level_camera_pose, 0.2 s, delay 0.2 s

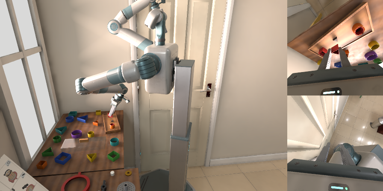R 158 71 1513, 39 91 14, 34 0 -94, 41. L -285 718 1367, -43 90 12, -26 0 -97, 29. Base. Camera 807, -1 38 93, 100 2 0
R540518628539591514534500406041 L429679592457590512474500403029 B500500500

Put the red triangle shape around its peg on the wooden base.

L432681590458590511475500403026
